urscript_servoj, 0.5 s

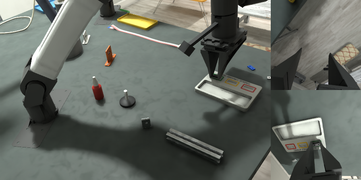R joints 24 44 66 66 94 -35, 472 -157 25, 9 -4 -100, -85 52 -10, 19. L joints 1 26 76 80 90 1, 398 296 109, -2 0 -100, -1 100 0, 75. Camera 412 -677 410, -22 74 -63, 98 18 -12
servoj([0.4172, 0.7670, 1.1464, 1.1593, 1.6403, -0.6052]) # right
rq_move(190) # right
servoj([0.0117, 0.4533, 1.3190, 1.3938, 1.5743, 0.0245]) # left
rq_move(0) # left

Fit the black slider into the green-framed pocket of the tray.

servoj([0.4181, 0.7670, 1.1448, 1.1605, 1.6418, -0.6055]) # right
rq_move(139) # right
